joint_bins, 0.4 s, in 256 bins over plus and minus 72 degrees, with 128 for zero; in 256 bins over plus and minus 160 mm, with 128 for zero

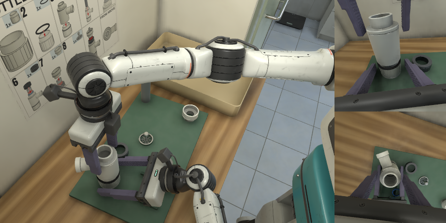R joints 84 0 -65 44 67 -102 -130, 596 -44 138, 1 0 -100, -16 -99 0, 73. L joints 39 5 -72 88 -23 -72 -105, 593 -44 31, 91 -6 -42, -7 -100 0, 83. Torso joints 388. Base. Camera 423 278 711, 7 -65 -75, -98 -18 7

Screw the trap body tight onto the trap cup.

128 128 128 128 128 128 128 109 128 128 128 128 128 128 128 47 128 128 128 128
